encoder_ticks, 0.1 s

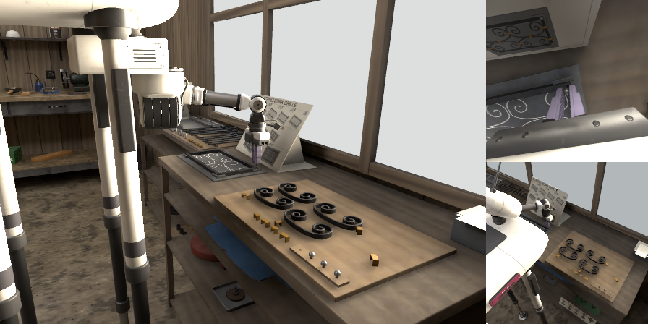R joints -79 93 97 107 89 83 -29, 679 210 50, 0 0 -100, 1 -100 0, 12. Torso joints 625. Base. Camera -26 -930 434, 47 84 -28, 87 -49 1
1155,3102,3147,3262,3066,2990,1724,12,625,0,0,2048

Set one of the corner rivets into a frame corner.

1155,3102,3148,3262,3067,2990,1722,0,625,0,0,2048
